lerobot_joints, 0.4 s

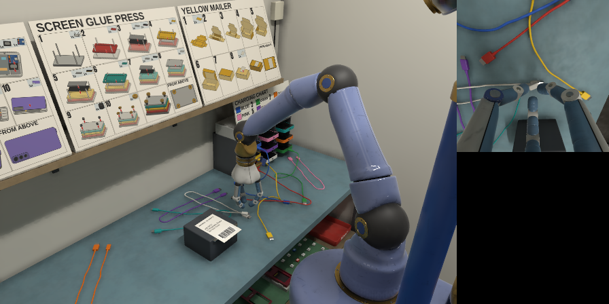R joints 32 35 29 103 -23 48 -142, 511 -86 52, -2 -1 -100, -86 51 1, 17, tips 0 -16 146, 14 9 146, -14 8 146. Torso joints 460. Base. Camera -130 734 759, 59 -67 -45, -75 -66 0
{"j1.pos": 32.4, "j2.pos": 35.1, "j3.pos": 28.8, "j4.pos": 103.2, "j5.pos": -22.9, "j6.pos": 48.4, "j7.pos": -141.8, "grip.pos": 12, "thumb_x.pos": 0.0, "thumb_y.pos": -15.8, "thumb_z.pos": 146.4, "index_x.pos": 14.2, "index_y.pos": 8.7, "index_z.pos": 146.4, "middle_x.pos": -14.1, "middle_y.pos": 8.0, "middle_z.pos": 146.4, "t1.pos": 460.1, "forward.pos": 0.0, "left.pos": 0.0, "turn_left.pos": 0.0}

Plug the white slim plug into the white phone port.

{"j1.pos": 19.3, "j2.pos": 46.6, "j3.pos": 23.2, "j4.pos": 84.2, "j5.pos": -26.6, "j6.pos": 72.2, "j7.pos": -134.2, "grip.pos": 5, "thumb_x.pos": 0.0, "thumb_y.pos": -12.7, "thumb_z.pos": 145.5, "index_x.pos": 10.2, "index_y.pos": 6.1, "index_z.pos": 145.1, "middle_x.pos": -10.0, "middle_y.pos": 5.5, "middle_z.pos": 145.1, "t1.pos": 460.1, "forward.pos": 0.0, "left.pos": 0.2, "turn_left.pos": 0.0}
